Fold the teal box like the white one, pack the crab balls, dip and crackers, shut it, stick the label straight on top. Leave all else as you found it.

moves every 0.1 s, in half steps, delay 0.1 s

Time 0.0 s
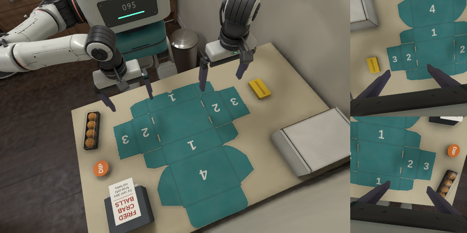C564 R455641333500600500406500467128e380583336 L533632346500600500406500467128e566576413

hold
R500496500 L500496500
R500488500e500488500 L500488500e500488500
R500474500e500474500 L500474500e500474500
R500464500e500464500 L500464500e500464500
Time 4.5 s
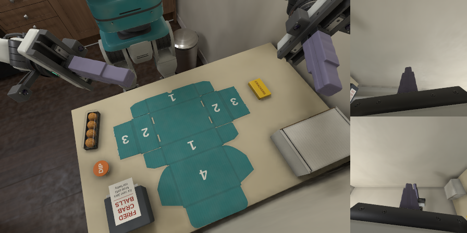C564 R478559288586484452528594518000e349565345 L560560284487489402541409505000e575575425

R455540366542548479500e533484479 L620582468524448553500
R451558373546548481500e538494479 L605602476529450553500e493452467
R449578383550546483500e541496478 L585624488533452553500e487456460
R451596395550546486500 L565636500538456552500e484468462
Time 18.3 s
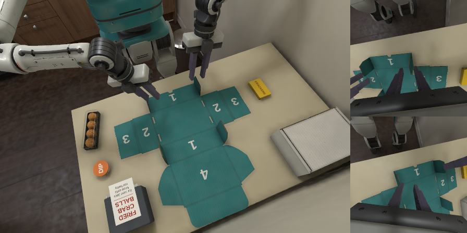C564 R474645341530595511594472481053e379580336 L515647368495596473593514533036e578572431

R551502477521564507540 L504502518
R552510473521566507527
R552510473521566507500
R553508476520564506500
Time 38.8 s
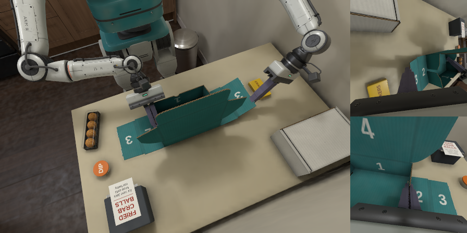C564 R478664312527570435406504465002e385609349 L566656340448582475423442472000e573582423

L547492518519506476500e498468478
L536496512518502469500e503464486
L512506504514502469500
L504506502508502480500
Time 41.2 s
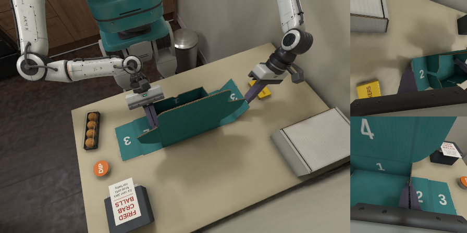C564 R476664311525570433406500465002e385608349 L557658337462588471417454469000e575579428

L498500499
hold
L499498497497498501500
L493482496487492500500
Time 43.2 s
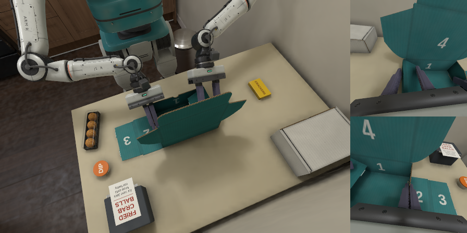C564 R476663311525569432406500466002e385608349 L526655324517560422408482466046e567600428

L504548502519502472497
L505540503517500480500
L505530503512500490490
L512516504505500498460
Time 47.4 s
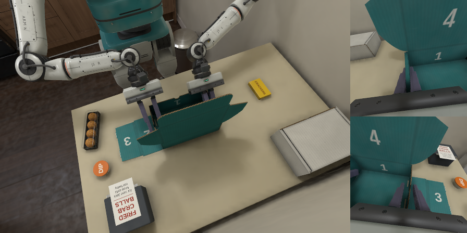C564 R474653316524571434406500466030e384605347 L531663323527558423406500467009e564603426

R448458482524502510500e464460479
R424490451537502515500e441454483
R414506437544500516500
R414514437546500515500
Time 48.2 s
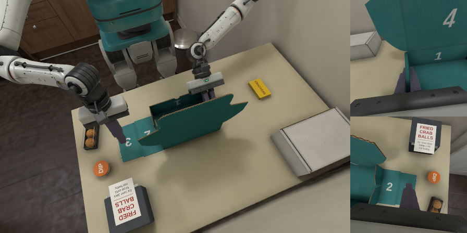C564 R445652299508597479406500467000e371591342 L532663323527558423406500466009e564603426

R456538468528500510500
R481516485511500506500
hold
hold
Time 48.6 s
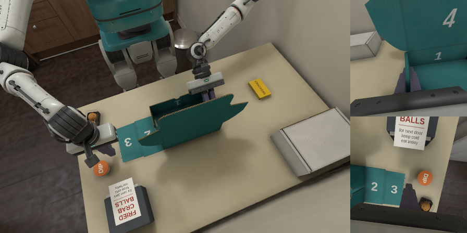C564 R435659292500600500406501466000e377590340 L532663323527558423406500466009e564603426

hold
hold
L500512500500500500500
R501504498
hold
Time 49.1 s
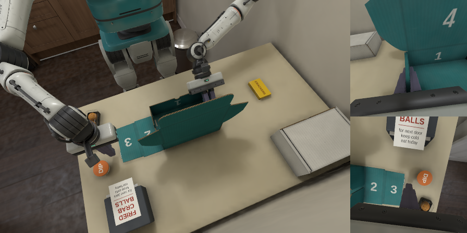C564 R435659292500600500406500467000e377590340 L532663323527558423406500466009e564603426

hold
L502510501
hold
R501504498
R504526493
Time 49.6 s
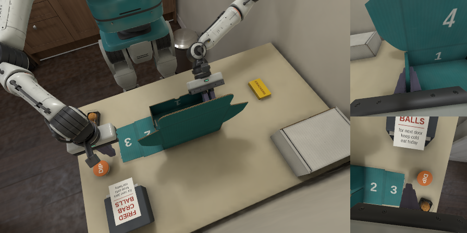C564 R435659292500600500406500467000e377590340 L532663323527558423406500466009e564603426

R508552489
R508548493
R506528497
R509512500
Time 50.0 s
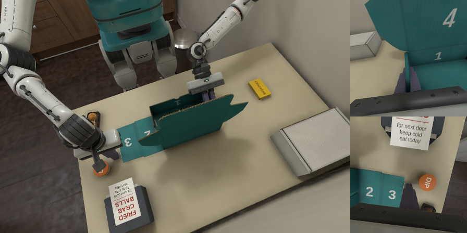C564 R437668290500600500406500466000e381593340 L532663323527558423406500466009e564602426

R513504505
R517504507
R513502505
R510494503
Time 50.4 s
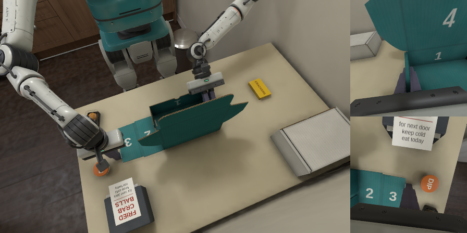C564 R438668291499600499406499467000e382593340 L532663323527558423406500466009e564602426

R510484503
R512470504503500495500
R517464507505500491500
R523460508505500487500e487486495
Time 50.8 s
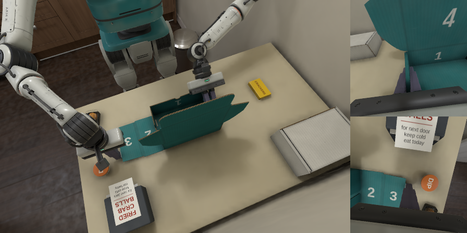C564 R439664291501600500406501467000e381592340 L532663323527558423406500466009e564602426

R533460510506500480500e484488496
R542462515508500477500
R545466517509500475500
R502488501505500491500
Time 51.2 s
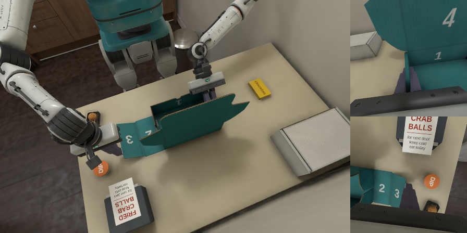C564 R443656292511599503406512467000e379590339 L533663323528558423406500466009e565602426

R450514483499500511500
R447516481496500512500
R476506490497500505500
hold
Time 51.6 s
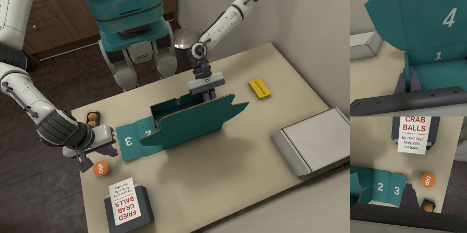C564 R437656291510599503406511467000e376590340 L532663323528558423406500466009e564603426

hold
R500522500499500502500
R501544498499500506500
R501554498498500508500
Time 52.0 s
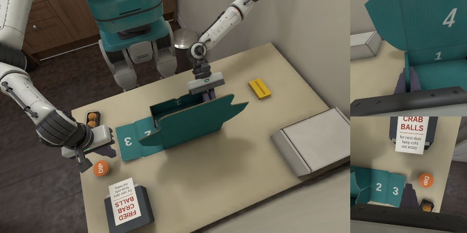C564 R437659291509600503406509467000e378591340 L532663323527558423406500466009e564603426

R503548499497500505500
R503530499
R506514501
R512504504502500496500 L500510500
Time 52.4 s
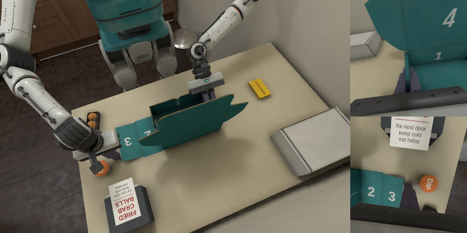C564 R438668290505600502406506467000e380594341 L532663323527558423406500466009e564603426

R515498506504500488500
R518484505507500479500
R521470507510500472500
R528466510509500466500
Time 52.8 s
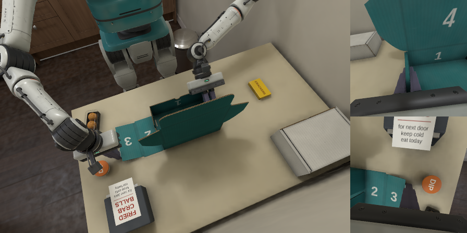C564 R440665291516599505407517468000e377594342 L532663323528558423406500466009e564602426

R533470510505502464500
R538476513500502466500e463512515
R544484516497504471500e467514516
R540492514496506478500
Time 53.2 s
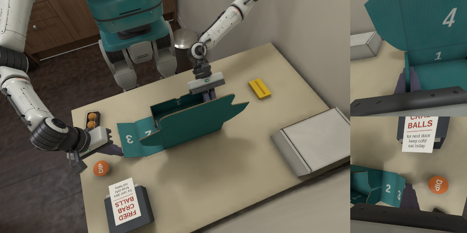C564 R447659294540592507413540469000e369597345 L532663323528558423406500466009e564602426

R534498513495506484500
R521500507496504491500
hold
hold
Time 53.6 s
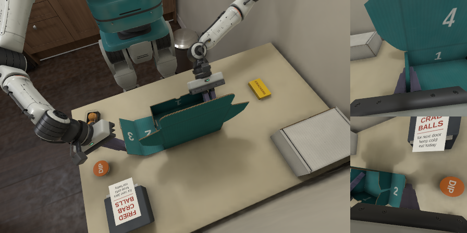C564 R452658296549587502417547471000e366599347 L532663323528558423406500466009e564603426

R502502501
R504500502498500499500
R510484503489508492500
R518466505478514486500
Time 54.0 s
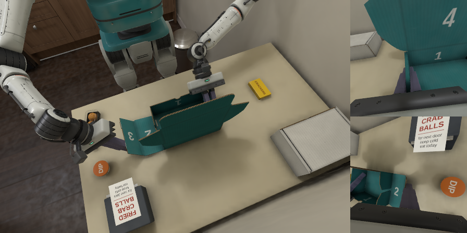C564 R453657296551586498417548471000e364600348 L532663323527558423406500467009e564602426

R533450510472516485500
R546442515471518487520
R555448520472518488500
R557462521472518490540
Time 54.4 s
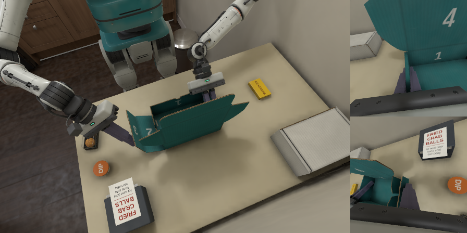C564 R461645299557578472418550471000e357601352 L532663323527558423406500466009e564602426

R561482521472516490540
R565496523474516489540
R571508524476514490526
R569514523476512494504
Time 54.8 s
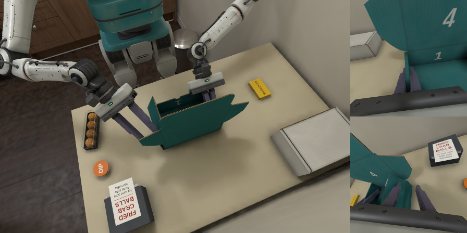C564 R475644304557565451418550471057e365612357 L532663323527558423406500466009e564602426

R547528513478510504500
R527542505480508517500e548526512
R515550497480506526500
R512548495477504531495
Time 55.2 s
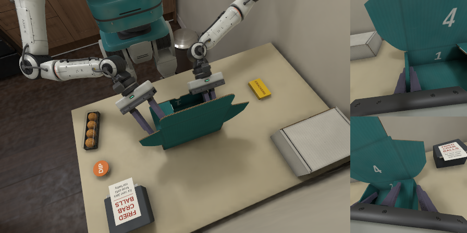C564 R483650305548561437413537469054e377619360 L532663323528558423406500466009e564602426

R506544497478502534500
R504542497484500535496
R501546498491500534500
R500550500498500533497
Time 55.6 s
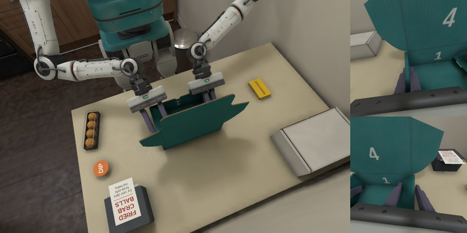C564 R483657305534560428407513467046e385620361 L532663323528558424406500466009e564602425

R497542501504498522500
R497530501505498512460
R490518497504498505460 L498510499498502499500
R489512499504500502490
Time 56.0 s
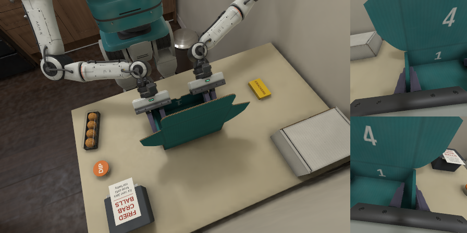C564 R481663304526564428406501467018e389620360 L533663323528558424406501466009e565602426

R489512499503500504491
R489510499
R489510499e492494494
R492510498
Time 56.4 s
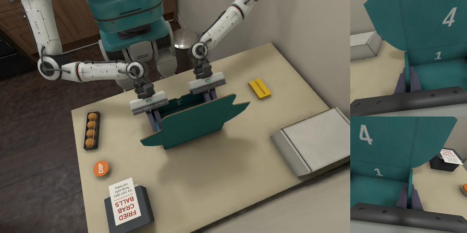C564 R479664304525565428406500467013e387620360 L532663323527559424406501467009e564602426

R498500495502500501487
L497510501
hold
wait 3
R498500499
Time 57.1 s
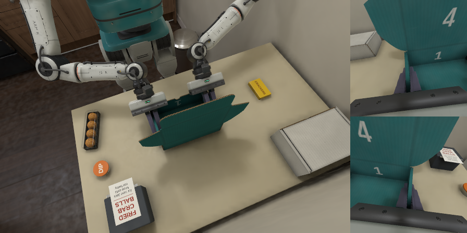C564 R479664304525565428406500466009e387620359 L532663322527558424406500466009e564602425

hold
R501500498
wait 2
R506490488488500494509
R511482479476500490500
R508486480475500491500
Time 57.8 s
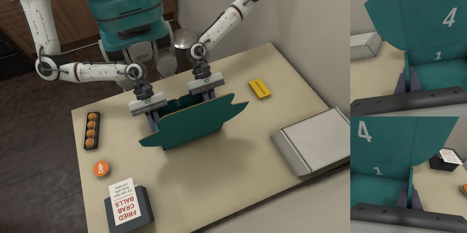C564 R480663302527562426406500465009e387620360 L533662322529556422406500465009e564603426

R505500487481502492500 L495518506
R503508490
R500518496492504498509
R499526497
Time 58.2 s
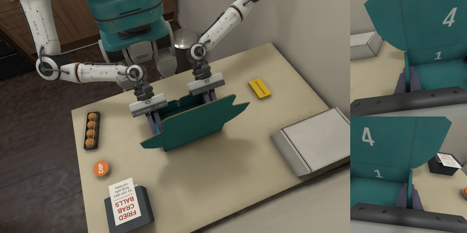C564 R481662301529557423406501465010e386620361 L533663322529558424407500464009e564603425

R496530498
R496530498
hold
hold
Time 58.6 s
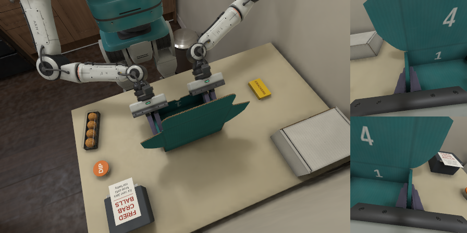C564 R481663301529558424406501465010e387620361 L533663322529559424407500464009e564603425

hold
R499520493494502499500 L499508493497504501509
R501514489497500501500 L503508486497500501500
R483510489 L486508484
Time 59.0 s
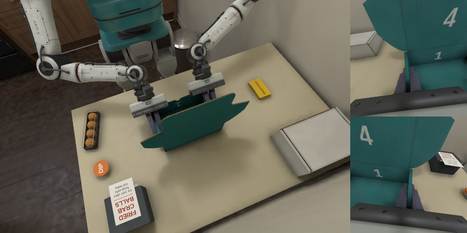C564 R481663301528559425406500465010e387620360 L533663322529559424407500464009e563603424

R461510493496498500500 L463508489
R445510498e442494503 L446508496
R446510499e442494503 L446508499496498498509
R466510500 L467508498
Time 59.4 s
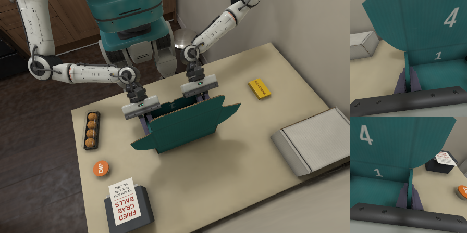C564 R471663300529559425406500465010e378619360 L524663320529559424407500464010e559606420

hold
hold
R499504497495500497520 L501502494496500500520
R501496494492500498500 L503496490494500499500
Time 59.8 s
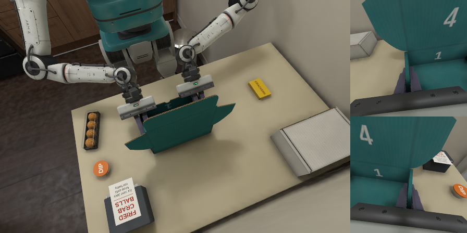C564 R470663299528559425406500465010e377619360 L522663320528559424406500465030e558607420

R505488491490500497500 L507488486491500495500
R506476497495500497500 L507480490495500497500
R500448509510500503500 L502460501505500503500e515474492
R492422520522498509540 L498438512517500507500e524456485
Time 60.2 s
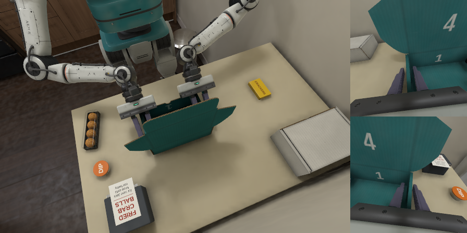C564 R471659299528558423406500466030e377619360 L524660318529557423406500465030e558607420

R486418522521486516540 L499426524523500508500e527450487
R483428520517470520525 L505428534525500509500e530448495
R478440516507450522500 L534446547517500507500
R473454513500436522500 L564466558
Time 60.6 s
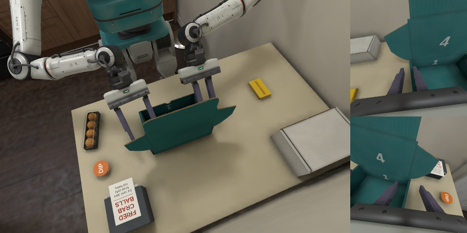C564 R467641303534571439416493446076e370606350 L526643326525570433406500465030e567594420

R467466512496432521500 L581476565
R465476511496430521500 L577478560
R460492513495430522500 L547484536
R453504512495430522500 L514496512
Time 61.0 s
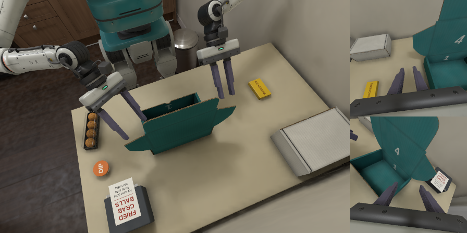C564 R459635306549577458457479412076e353592350 L541638338524571434406500465030e576586437

R449514512496430521500
R447518515496430521500
R446520517495430522500
R444520516495430522500
